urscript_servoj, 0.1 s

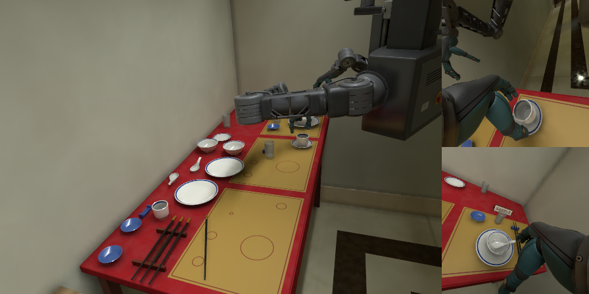R joints 36 52 -30 133 43 -97 50, 470 -223 937, 0 0 -100, 100 0 0, 96, tips 15 -12 123, 21 106 124, 4 106 125, -13 107 122. L joints 85 47 -96 114 109 -55 -46, 402 55 859, -1 0 -100, 25 97 0, 69, tips 15 -5 125, 24 -88 126, 6 -89 126, -10 -41 65. Torso joints 251. Base. Camera -435 1099 1435, 74 -51 -44, -61 -79 -11
servoj([0.6281, 0.9035, -0.5165, 2.3255, 0.7483, -1.7016, 0.8746]) # right
rq_move(0) # right
set_thumb([0.015, -0.012, 0.123]) # right
set_index([0.021, 0.106, 0.124]) # right
set_middle([0.004, 0.106, 0.125]) # right
set_ring([-0.013, 0.107, 0.122]) # right
servoj([1.4911, 0.8153, -1.6759, 1.9900, 1.9104, -0.9575, -0.8059]) # left
rq_move(72) # left
set_thumb([0.015, -0.005, 0.125]) # left
set_index([0.024, -0.088, 0.126]) # left
set_middle([0.006, -0.089, 0.126]) # left
set_ring([-0.010, -0.041, 0.065]) # left
set_torso([0.251])
set_base([0.000, 0.000, 0.0000])

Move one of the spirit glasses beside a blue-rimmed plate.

servoj([0.6349, 0.9017, -0.5146, 2.3254, 0.7532, -1.7082, 0.8737]) # right
servoj([1.5277, 0.9364, -1.6533, 1.9968, 2.0035, -1.0399, -0.9161]) # left
set_index([0.024, -0.089, 0.126]) # left
set_ring([-0.010, -0.040, 0.066]) # left
set_torso([0.249])
